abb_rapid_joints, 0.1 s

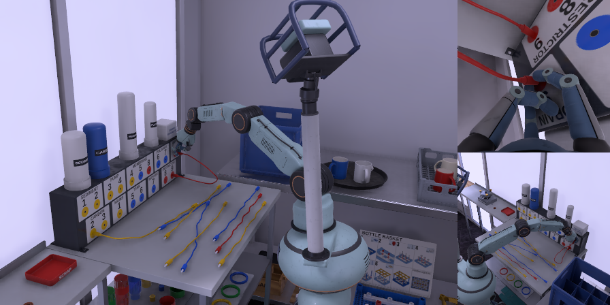R joints 29 53 47 12 44 -40, 705 -364 145, 50 -17 -85, 86 14 48, 22, tips 0 28 102, 15 -2 143, -14 -2 142. Torso joints 286. Base. Camera -283 1545 889, 33 -88 -33, -93 -36 2
MoveAbsJ [28.9,52.5,46.6,12.4,43.6,-39.7], vmax, fine, tool0;
g_MoveTo 21.9;
Set_thumb [0.0,28.3,101.6];
Set_index [14.6,-1.5,142.6];
Set_middle [-13.7,-1.9,142.4];
Set_torso [285.8];
Set_base [0.0,0.0,0.0];

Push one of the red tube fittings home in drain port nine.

MoveAbsJ [28.9,52.6,46.4,12.3,43.6,-39.6], vmax, fine, tool0;
g_MoveTo 34.2;
Set_thumb [0.0,28.3,102.6];
Set_index [25.4,5.6,142.3];
Set_middle [-24.5,5.2,142.1];
